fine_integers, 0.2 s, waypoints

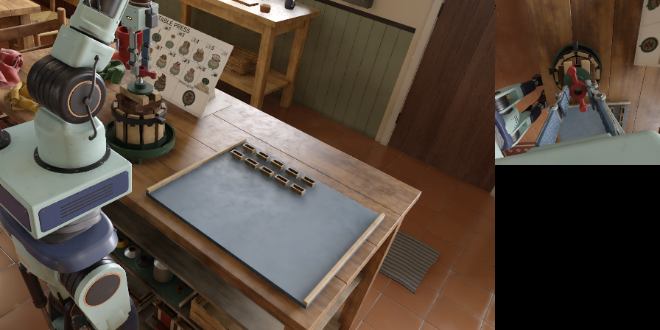R 433 279 288, 1 0 -100, 98 22 1, 37. Base. Camera -375 -702 830, 69 45 -56, 63 -77 15
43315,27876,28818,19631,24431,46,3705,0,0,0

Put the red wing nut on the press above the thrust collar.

43269,28009,28618,19684,24497,15,0,9,1,-1
